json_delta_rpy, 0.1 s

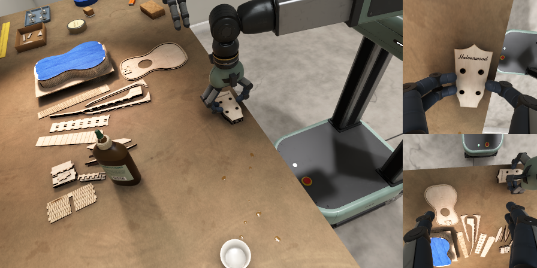R 633 -174 226, 0 0 -100, 0 100 0, 126, tips 0 -75 146, 12 74 147, -12 74 147. L 569 12 14, 0 0 -100, -100 -4 0, 45, tips 0 33 131, 12 -29 131, -12 -28 131. Camera 777 514 561, -15 -62 -77, -93 35 -11

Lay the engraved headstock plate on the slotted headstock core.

{"left": {"position": {"x": -0.1, "y": 0.1, "z": 4.2}, "thumb": {"thumb_x": 0.0, "thumb_y": 2.0, "thumb_z": 1.0}, "index": {"index_x": 0.0, "index_y": -2.0, "index_z": 0.0}, "middle": {"middle_x": 0.0, "middle_y": -2.0, "middle_z": 0.0}}}
